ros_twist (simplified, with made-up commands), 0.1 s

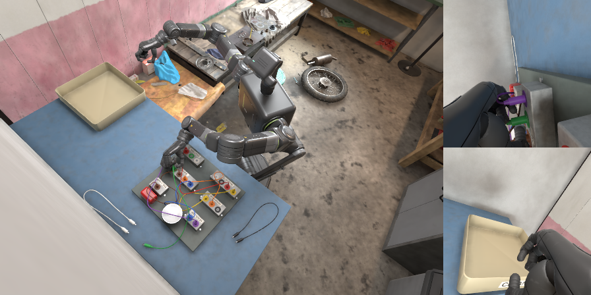R 539 -435 189, 37 21 -90, 93 0 38, 11, tips 17 28 106, 18 66 108, 6 43 74, -10 40 66, -21 39 59. L 549 157 66, 11 80 -59, -99 8 -7, 12, tips 18 -28 107, 18 -66 108, 6 -43 73, -10 -40 66, -21 -39 59. Base. Camera 651 651 1103, -29 -44 -85, -92 36 13

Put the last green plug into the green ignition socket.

right_twist: {linear: {x: 0.000, y: 0.000, z: 0.000}, angular: {x: 0.00, y: 0.00, z: 0.00}}
right_gripper: {position: 0.011}
right_thumb: {thumb_x: 0.000, thumb_y: 0.000, thumb_z: 0.000}
right_index: {index_x: 0.000, index_y: 0.000, index_z: 0.000}
right_middle: {middle_x: 0.000, middle_y: 0.000, middle_z: 0.000}
right_ring: {ring_x: 0.000, ring_y: 0.000, ring_z: 0.000}
right_little: {little_x: 0.000, little_y: 0.000, little_z: 0.000}
left_twist: {linear: {x: 0.000, y: 0.000, z: 0.000}, angular: {x: 0.00, y: 0.00, z: 0.00}}
left_gripper: {position: 0.011}
left_thumb: {thumb_x: 0.000, thumb_y: 0.000, thumb_z: 0.000}
left_index: {index_x: 0.000, index_y: 0.000, index_z: 0.000}
left_middle: {middle_x: 0.000, middle_y: 0.000, middle_z: 0.000}
left_ring: {ring_x: 0.000, ring_y: 0.000, ring_z: 0.000}
left_little: {little_x: 0.000, little_y: 0.000, little_z: 0.000}
cmd_vel: {linear: {x: 0.000, y: 0.000}, angular: {z: 0.00}}
